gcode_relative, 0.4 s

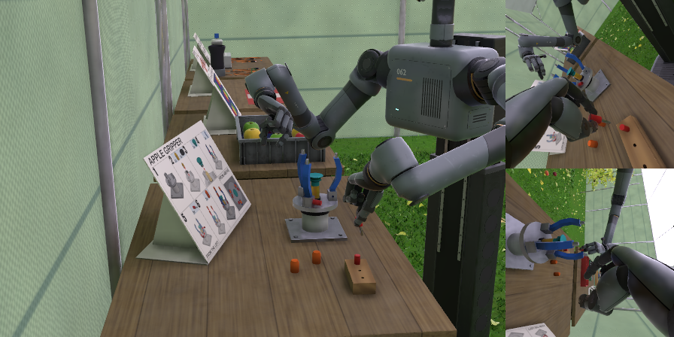R 543 -139 1097, 63 37 -68, -35 92 18, 16, tips 16 24 123, 26 69 125, 6 44 75, -13 40 66. L 560 226 995, 16 -25 -96, 47 87 -15, 0, tips 15 -34 123, 24 -57 125, 6 -45 63, -14 -42 57. Base. Camera 1458 1175 1510, -52 -80 -29, -83 55 -2

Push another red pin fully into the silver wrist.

T1 G91 G1 X0.0 Y0.0 Z0.0 A0.0 B0.0 C0.0 S15.8
T2 G91 G1 X-18.1 Y-36.9 Z14.8 A10.5 B13.1 C23.8 S0.0
T2 M100 (thumb) 1.5 0.1 0.1
T2 M100 (ring) -0.1 -1.0 0.1
